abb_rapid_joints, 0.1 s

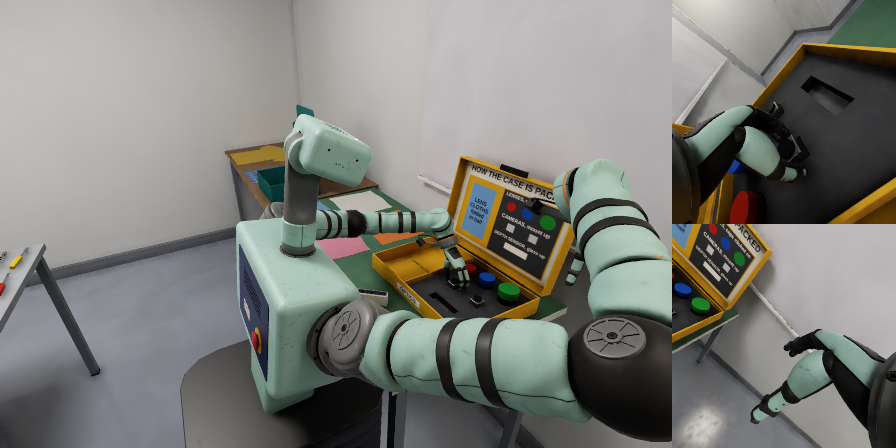R joints 143 92 -109 113 -108 83 -156, 484 -283 1181, 0 0 -100, 100 0 0, 81, tips 13 -10 103, 18 89 104, 3 90 105. L joints 67 37 -46 58 124 -85 -43, 597 124 851, 2 -5 -100, -1 100 -5, 46, tips 13 -10 105, 18 -69 106, 3 -69 106. Torso joints 221. Base. Camera -116 -555 1556, 36 81 -46, 90 -43 -4
T_ROB_R: MoveAbsJ [143.4,91.9,-109.1,113.0,-107.6,83.2,-155.9], vmax, fine, tool0;
T_ROB_R: g_MoveTo 80.6;
T_ROB_R: Set_thumb [12.6,-10.3,103.3];
T_ROB_R: Set_index [17.8,89.0,104.3];
T_ROB_R: Set_middle [3.4,89.6,105.3];
T_ROB_L: MoveAbsJ [67.1,36.5,-46.0,58.5,123.7,-85.3,-42.9], vmax, fine, tool0;
T_ROB_L: g_MoveTo 46.2;
T_ROB_L: Set_thumb [12.9,-10.1,104.7];
T_ROB_L: Set_index [17.9,-68.7,105.5];
T_ROB_L: Set_middle [2.9,-69.0,105.7];
Set_torso [221.1];
Set_base [0.0,0.0,0.0];

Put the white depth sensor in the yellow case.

T_ROB_L: g_MoveTo 48.4;
T_ROB_L: Set_thumb [13.1,-9.4,104.6];
T_ROB_L: Set_index [17.9,-69.9,105.5];
T_ROB_L: Set_middle [2.9,-70.2,105.6];
